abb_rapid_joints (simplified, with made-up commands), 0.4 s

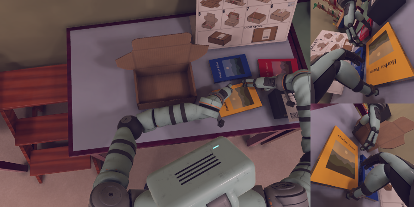R joints 30 46 2 92 115 -96 -40, 529 -305 50, 23 13 -96, 21 96 18, 70, tips 12 -2 104, 17 81 105, 3 81 105. L joints 69 9 -61 90 42 -80 57, 495 -167 49, 26 -1 -97, -63 76 -17, 70, tips 13 2 104, 18 -81 105, 4 -80 105. Torso joints 177. Base. Camera 135 84 1084, 31 2 -95, -3 -100 -3
T_ROB_R: MoveAbsJ [29.5,46.3,1.9,91.6,115.2,-95.6,-40.1], v10, fine, tool0;
T_ROB_R: g_MoveTo 69.9;
T_ROB_R: Set_thumb [12.4,-1.7,104.4];
T_ROB_R: Set_index [17.5,80.8,105.2];
T_ROB_R: Set_middle [3.3,80.8,105.2];
T_ROB_L: MoveAbsJ [68.5,8.5,-61.1,89.9,41.8,-80.3,57.1], v10, fine, tool0;
T_ROB_L: g_MoveTo 69.9;
T_ROB_L: Set_thumb [13.0,2.1,104.4];
T_ROB_L: Set_index [17.6,-80.6,105.3];
T_ROB_L: Set_middle [3.9,-80.3,105.2];
Set_torso [177.3];
Set_base [0.0,0.0,0.0];

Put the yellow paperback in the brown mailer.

T_ROB_R: MoveAbsJ [29.5,46.1,1.8,91.7,114.9,-95.4,-40.1], v10, fine, tool0;
T_ROB_R: g_MoveTo 70.3;
T_ROB_R: Set_thumb [12.7,-1.8,104.5];
T_ROB_R: Set_index [17.4,81.0,105.1];
T_ROB_R: Set_middle [3.3,81.0,105.2];
T_ROB_L: MoveAbsJ [68.5,8.9,-60.9,90.2,42.0,-80.4,57.0], v10, fine, tool0;
T_ROB_L: g_MoveTo 70.5;
T_ROB_L: Set_thumb [13.0,2.3,104.4];
T_ROB_L: Set_index [17.5,-81.1,105.2];
T_ROB_L: Set_middle [3.9,-80.5,105.2];
Set_base [0.1,-0.1,0.0];
